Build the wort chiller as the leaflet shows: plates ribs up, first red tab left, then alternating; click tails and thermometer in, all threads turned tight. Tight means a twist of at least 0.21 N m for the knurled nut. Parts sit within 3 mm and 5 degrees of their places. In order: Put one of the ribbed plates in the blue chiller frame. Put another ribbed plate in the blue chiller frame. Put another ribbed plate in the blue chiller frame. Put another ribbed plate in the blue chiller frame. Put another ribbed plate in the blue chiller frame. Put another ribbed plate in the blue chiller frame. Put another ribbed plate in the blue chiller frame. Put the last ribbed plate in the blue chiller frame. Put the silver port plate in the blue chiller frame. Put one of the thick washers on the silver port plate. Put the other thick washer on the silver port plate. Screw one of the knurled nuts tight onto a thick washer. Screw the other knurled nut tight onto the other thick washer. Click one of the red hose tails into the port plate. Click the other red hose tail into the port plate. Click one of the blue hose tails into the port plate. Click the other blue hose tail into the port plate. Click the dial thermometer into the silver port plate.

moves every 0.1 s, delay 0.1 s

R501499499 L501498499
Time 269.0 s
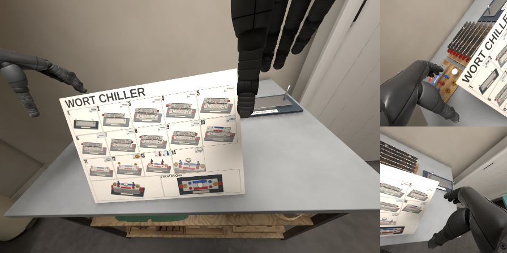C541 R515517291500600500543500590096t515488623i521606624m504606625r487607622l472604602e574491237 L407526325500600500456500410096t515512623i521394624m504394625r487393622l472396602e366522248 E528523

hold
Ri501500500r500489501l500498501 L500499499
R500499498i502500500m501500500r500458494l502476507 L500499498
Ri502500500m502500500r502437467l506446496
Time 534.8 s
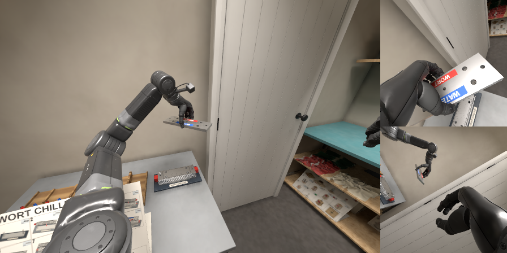C526 R590535302491574566437444554014t515532624i524561626m506561625r490540566l479539560e620547192 L493559391508600496453500412069t515495625i520411626m504411625r487411622l473413609e420560339 E547524

B520488444
B514491458
B507495477
hold
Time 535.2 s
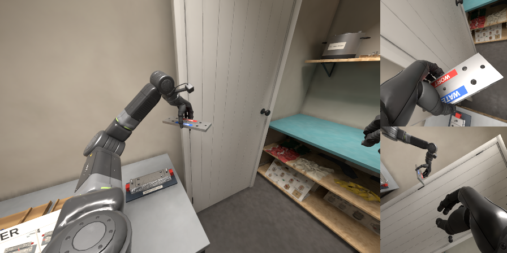C526 R589535302490574566437444554014t515532624i524561626m506561625r490540566l479539560e618546190 L491559391507600496453500412069t515495625i520411626m504411625r487411622l473413609e420560340 E547524

hold
hold
hold
hold
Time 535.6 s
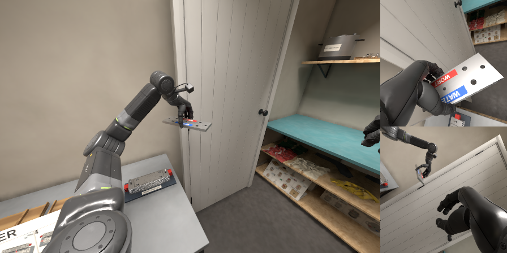C526 R589535302491574566437444554014t515532624i524561626m506561625r490540566l479539560e620546190 L492559391508600496453500412069t515495625i520411626m504411625r487411622l473413609e424560342 E547524

hold
R500498497500500500500 L500496497500500500500m500512498r501505500
R499498497
hold
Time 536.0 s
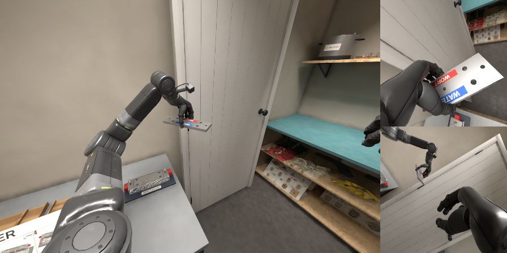C526 R589535302491574566437444554014t515532624i524561626m506561625r490540566l479539560e619547190 L492559391508600496453500412069t515495625i520411626m504411625r487411622l473413609e423560342 E547524

hold
E503503
E520521
E547547
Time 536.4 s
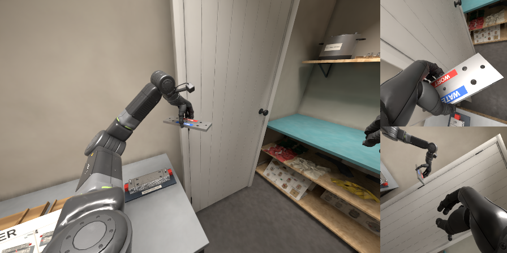C526 R590535302491574566438444554014t515532624i524561626m506561625r490540566l479539560e620546189 L493559391508600496453500412069t515495625i520411626m504411625r487411622l473413609e424560342 E547524

E571571
E578578
E560561
hold
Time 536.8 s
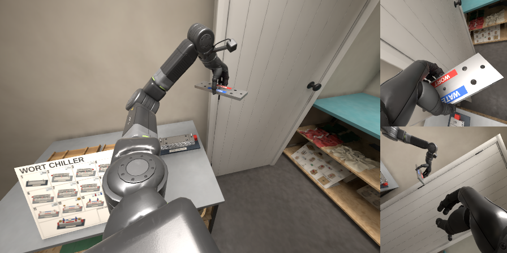C540 R606530278508574566454444569014t515532624i524561626m506561625r490540566l479539560e606541162 L536554389506600494432500427069t515495625i520411626m504411625r487411622l473413609e456555360 E562539

hold
hold
hold
hold
hold
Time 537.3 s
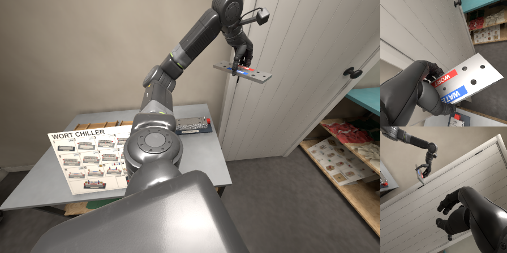C545 R610528270514574565459444572014t515532624i524561626m506561625r490540566l479539560e600539154 L548552387506600494426500433069t515495625i520411626m504411625r487411622l473413609e467553364 E567544

L494502500500506500500
L487508502500514500500
L477518505500524500500
L469525507500533500500
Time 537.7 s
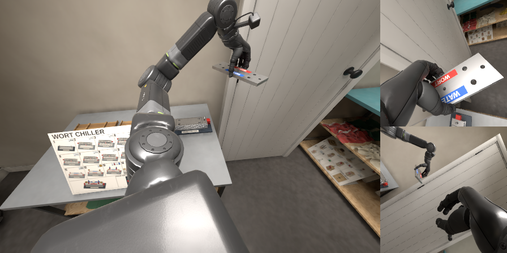C545 R609528270514574565460444572014t515532624i524561626m506561625r490540566l479539560e599539154 L545555388505600493418500443069t515495625i520411626m504411625r487411622l473413609e463553363 E567544

L463530510500540500500
L460533511500543500500
L460535512500545500500
L460535511500546500500
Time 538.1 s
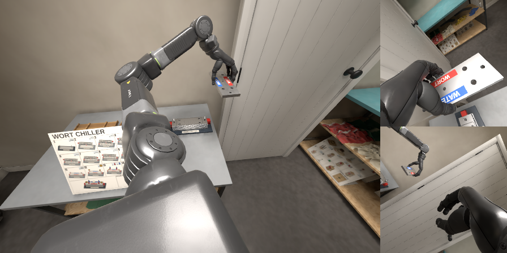C545 R610528270514574565459444572014t515532624i524561626m506561625r490540566l479539560e600539154 L531569392500600491400499495069t515495625i520411626m504411625r487411622l473413609e448547358 E567544

L460535511499546500500
L460536511499546500500
L460536510500546501500
L461534509500544501500
